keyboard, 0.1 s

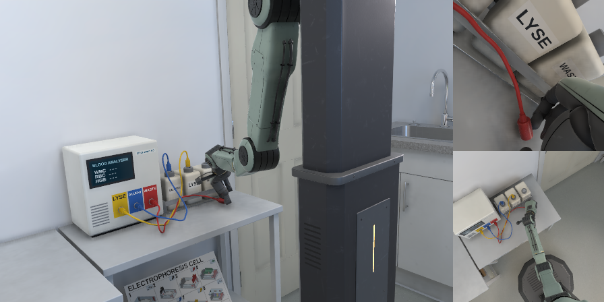R -30 540 1561, 32 94 10, -28 0 96, 16, tips 22 31 128, 23 81 131, 8 52 89, -13 48 80. Base. Camera 550, -1 21 98, 100 5 0

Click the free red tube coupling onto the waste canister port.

> a3 r1 s2 e2 x1
